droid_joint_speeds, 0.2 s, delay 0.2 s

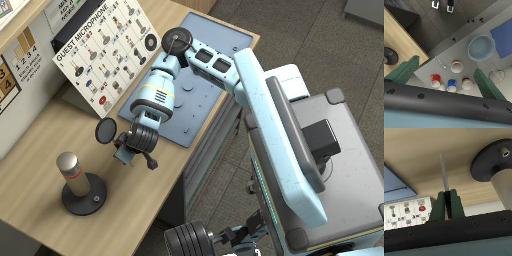R joints 89 60 -93 122 52 -92 107, 437 -342 138, 34 -35 -87, 69 72 -2, 12. L joints 120 33 -67 107 -61 115 -96, 336 144 454, 0 0 -100, 0 100 0, 110. Torso joints 510. Base. Camera 388 359 1464, -12 -48 -87, -97 24 1

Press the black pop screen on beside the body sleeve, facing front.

[0.07, -0.85, -0.20, -0.68, -0.43, -0.27, 0.16, 1.00, 0.00, 0.00, 0.00, 0.00, 0.00, 0.00, 0.00, 0.00, 0.001, 0.000, 0.000, 0.00]
